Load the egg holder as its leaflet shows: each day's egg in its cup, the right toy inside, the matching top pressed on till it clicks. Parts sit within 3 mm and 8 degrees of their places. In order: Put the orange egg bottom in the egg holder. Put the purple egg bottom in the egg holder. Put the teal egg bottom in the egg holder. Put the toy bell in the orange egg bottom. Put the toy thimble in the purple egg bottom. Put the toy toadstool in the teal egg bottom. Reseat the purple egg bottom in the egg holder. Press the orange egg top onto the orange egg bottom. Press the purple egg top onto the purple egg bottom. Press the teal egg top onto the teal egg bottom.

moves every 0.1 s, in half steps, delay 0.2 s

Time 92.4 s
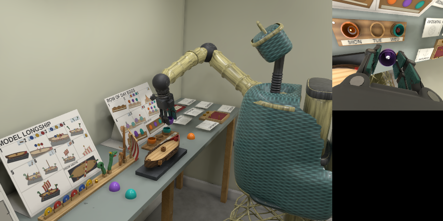C519 R505653653521593532566463565042e562576732

R503500505472500520500
R503498505472500520500
R503498503470500519500
R503498505473500518500
R503500503482500512500
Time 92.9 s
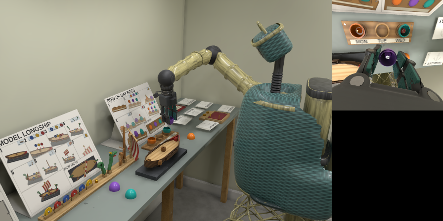C519 R506653654505600508570491571042e575584746

hold
hold
hold
hold
hold
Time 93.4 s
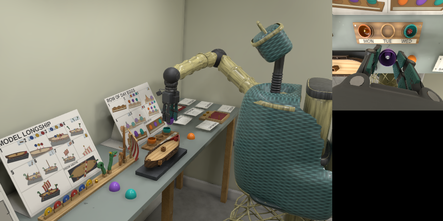C519 R506653655500600500570500571042e580587750

hold
R486504507
R471512515
R455528523
R447542528
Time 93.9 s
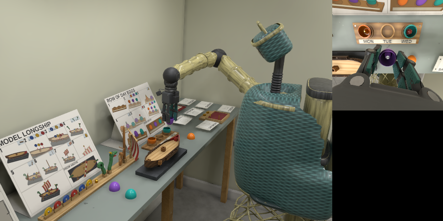C519 R505653656500600500570500571042e579588750

R455560523500500500500
R467574516e477542502
R482570508e483540504
R495556503
R502540499
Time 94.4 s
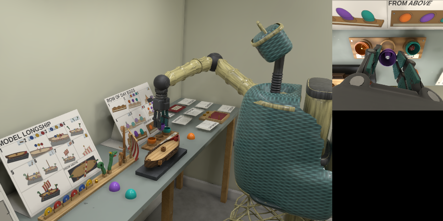C519 R493670662501600500570500571042e573597750

R500530498
R500520498
R500512500500500500514
R500506500
hold
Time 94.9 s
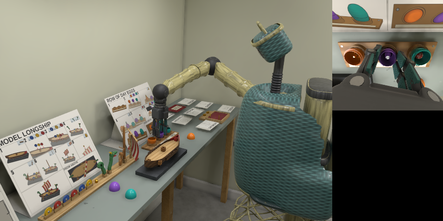C519 R493678662500600500570500571045e572600751

hold
hold
hold
R500480500
R502462500500500500512
R518452503
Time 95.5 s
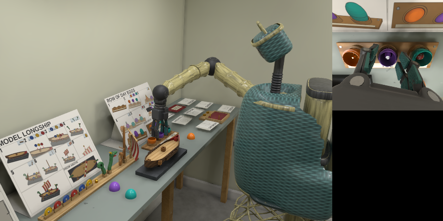C519 R493677662500600500570500571056e573599751

R539454508
R566466517
R589484523e574504535
R599498525e583514540
R601506526
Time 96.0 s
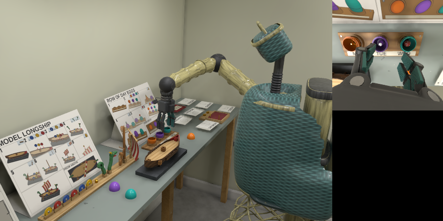C519 R507667665499600500570500571068e585596756

R601510524
R597512523
R579514520
R560516515
R539514508
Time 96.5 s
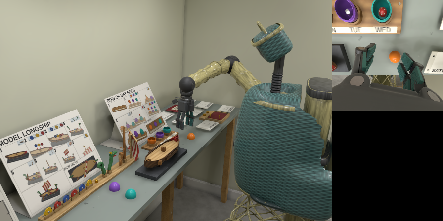C519 R532669672499600500570501571068e609600765

R524514504
R510512502
R504508501
R502504500
hold
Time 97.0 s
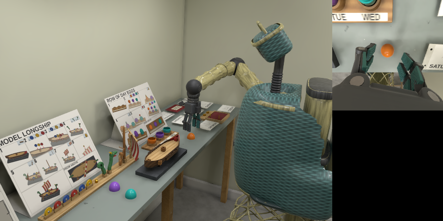C519 R538673674500600500570500571068e614603767

hold
hold
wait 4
R499518498500500500490
R497536495e487522503
R499548498
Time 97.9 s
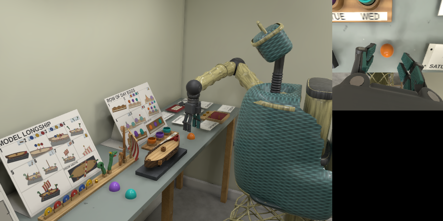C519 R538674674500600500570500571064e614603767

R500548500
R500536500
R500520498
R500508500
hold
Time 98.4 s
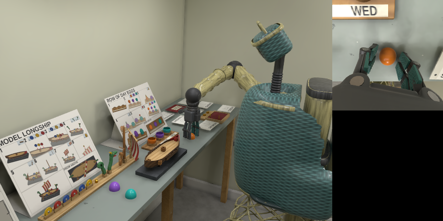C519 R538685674500600500570500571059e611608768

hold
R499498498500500500480
hold
hold
R500500500
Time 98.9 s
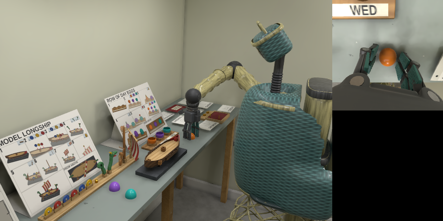C519 R538685674500600500570500571043e611608768

hold
hold
R500480498
R497460497
R475446485
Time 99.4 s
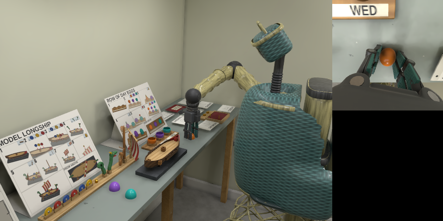C519 R538684674500600500570500571041e612608768

R449442473
R428452459e417464470
R415464451e400470462
R408476449e397472457
R406478449e402474454
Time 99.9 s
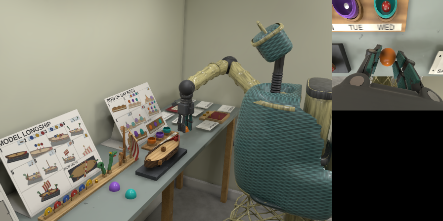C519 R521670664501600500570500571041e596598761

R406478447e405478451
R406478447e410480448
R408480449e416486448
R411482452
R424488458
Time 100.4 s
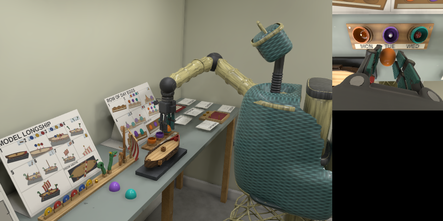C519 R498665651501600500570499571041e570592747

R440496468
R460504479
R476508488
R487508493
R495508497
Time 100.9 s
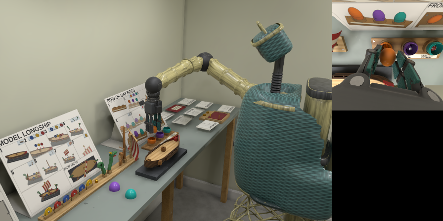C519 R483664643501600500570500571041e558591737

hold
hold
hold
hold
hold
hold
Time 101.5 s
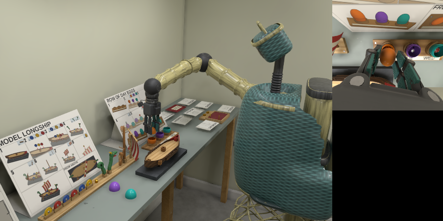C519 R483665643500600500570500571041e557592737

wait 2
R500514500
R500530500500500500494
R500538500
R500536500
R500530498
R500524498
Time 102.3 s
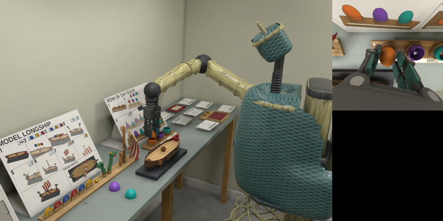C519 R483672643500600500570500571042e556595737

R500520500
R500520500
R500524500
R500526502
R500526502
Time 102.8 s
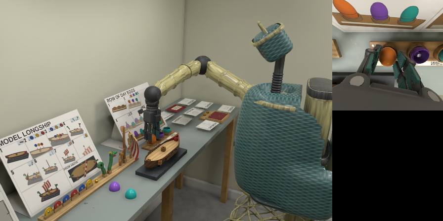C519 R483675643500600500570500571043e555596737

hold
hold
hold
R500514500
R500506500
R500502500
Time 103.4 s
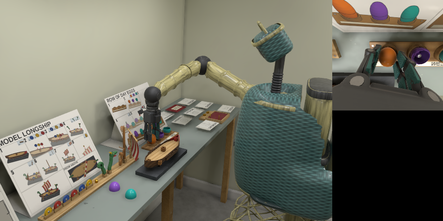C519 R483675643500600500570500571044e555597737

R500496500
R500494500
R500492500
hold
hold
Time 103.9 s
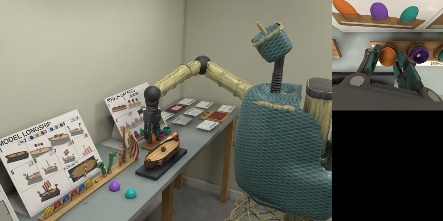C519 R483674643500600500570500571044e555596737

hold
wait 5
R502504500
R504508499500500500512
R504508499
hold
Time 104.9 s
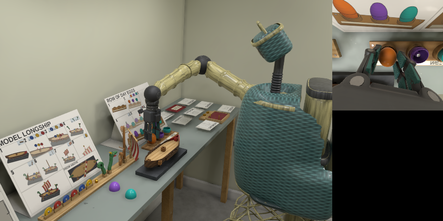C519 R484675643500600500570500571045e556596737

hold
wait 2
R500480500e502498500
R500456500500500500512
R500428498
R500408492
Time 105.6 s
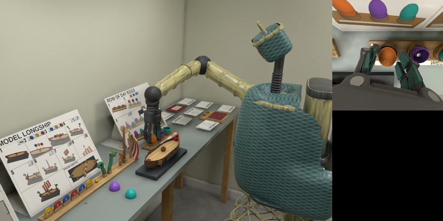C519 R484673643500600500570500571056e556595738

R499398481
R498400467
R496416443502496500500
R494436420502492500500
R492468403500492498500e448478437
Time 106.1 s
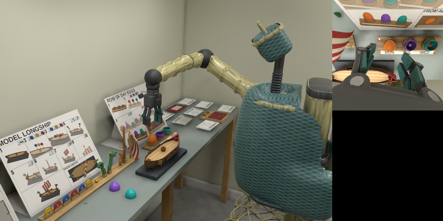C519 R483648638500600500570500571068e557582731

R490490394500494500500e439490431
R487504391500494500500
R483504390500492500500
R478504391498492500500
R474506394498492501500
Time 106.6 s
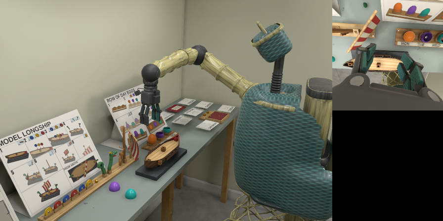C519 R481642607500600501564499577068e541577711

R469506397500492502500
R465504396500492500500
R460504397498492500500
R456506400498492501500
R451506401500492502500
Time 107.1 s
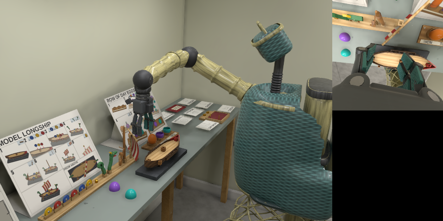C519 R473643581501600501559499581068e527578686

R449506402500494502500
R444506405500494502500
R442510413500492502500
R444532420498492501500
R450558429497492503500
